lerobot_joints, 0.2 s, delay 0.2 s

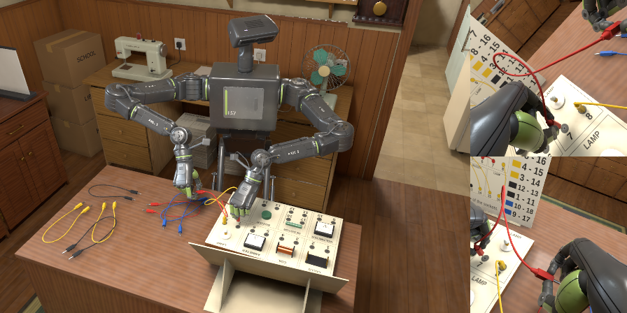R joints 104 53 -115 124 55 -55 106, 458 -139 909, -4 39 -92, 97 -21 -13, 1, tips 18 35 106, 19 57 107, 6 45 62, -10 43 56, -22 42 51. L joints 86 29 -98 102 56 -56 54, 507 13 869, -2 -1 -100, -86 51 1, 0, tips 15 -36 123, 16 -58 124, 7 -45 63, -10 -43 56, -22 -42 51. Torso joints 379. Base. Camera 1494 65 1827, -81 -6 -58, -8 100 1
{"right_j1.pos": 103.9, "right_j2.pos": 53.2, "right_j3.pos": -115.1, "right_j4.pos": 124.5, "right_j5.pos": 55.1, "right_j6.pos": -54.6, "right_j7.pos": 105.6, "right_grip.pos": 1, "right_thumb_x.pos": 17.9, "right_thumb_y.pos": 34.7, "right_thumb_z.pos": 105.8, "right_index_x.pos": 18.6, "right_index_y.pos": 57.1, "right_index_z.pos": 106.7, "right_middle_x.pos": 6.3, "right_middle_y.pos": 45.1, "right_middle_z.pos": 62.3, "right_ring_x.pos": -10.0, "right_ring_y.pos": 43.3, "right_ring_z.pos": 55.7, "right_little_x.pos": -22.0, "right_little_y.pos": 42.4, "right_little_z.pos": 50.8, "left_j1.pos": 85.5, "left_j2.pos": 28.8, "left_j3.pos": -97.6, "left_j4.pos": 101.8, "left_j5.pos": 55.9, "left_j6.pos": -55.6, "left_j7.pos": 54.1, "left_grip.pos": 0, "left_thumb_x.pos": 15.5, "left_thumb_y.pos": -36.3, "left_thumb_z.pos": 123.2, "left_index_x.pos": 16.0, "left_index_y.pos": -57.5, "left_index_z.pos": 124.3, "left_middle_x.pos": 6.6, "left_middle_y.pos": -45.0, "left_middle_z.pos": 62.5, "left_ring_x.pos": -10.2, "left_ring_y.pos": -42.9, "left_ring_z.pos": 56.2, "left_little_x.pos": -22.0, "left_little_y.pos": -41.9, "left_little_z.pos": 51.1, "t1.pos": 379.3, "forward.pos": 0.0, "left.pos": 0.0, "turn_left.pos": 0.0}

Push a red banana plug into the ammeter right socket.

{"right_j1.pos": 103.9, "right_j2.pos": 53.2, "right_j3.pos": -115.1, "right_j4.pos": 124.5, "right_j5.pos": 55.1, "right_j6.pos": -54.6, "right_j7.pos": 105.6, "right_grip.pos": 0, "right_thumb_x.pos": 18.9, "right_thumb_y.pos": 45.5, "right_thumb_z.pos": 99.7, "right_index_x.pos": 20.3, "right_index_y.pos": 47.2, "right_index_z.pos": 101.6, "right_middle_x.pos": 6.4, "right_middle_y.pos": 44.3, "right_middle_z.pos": 62.9, "right_ring_x.pos": -10.3, "right_ring_y.pos": 42.7, "right_ring_z.pos": 56.0, "right_little_x.pos": -21.4, "right_little_y.pos": 41.9, "right_little_z.pos": 51.1, "left_j1.pos": 84.5, "left_j2.pos": 28.7, "left_j3.pos": -97.3, "left_j4.pos": 99.8, "left_j5.pos": 58.4, "left_j6.pos": -54.1, "left_j7.pos": 52.2, "left_grip.pos": 0, "left_thumb_x.pos": 18.1, "left_thumb_y.pos": -55.1, "left_thumb_z.pos": 116.1, "left_index_x.pos": 18.8, "left_index_y.pos": -39.9, "left_index_z.pos": 116.8, "left_middle_x.pos": 6.6, "left_middle_y.pos": -45.0, "left_middle_z.pos": 62.4, "left_ring_x.pos": -10.4, "left_ring_y.pos": -43.2, "left_ring_z.pos": 56.0, "left_little_x.pos": -21.6, "left_little_y.pos": -41.9, "left_little_z.pos": 51.1, "t1.pos": 379.3, "forward.pos": 0.0, "left.pos": 0.1, "turn_left.pos": 0.0}
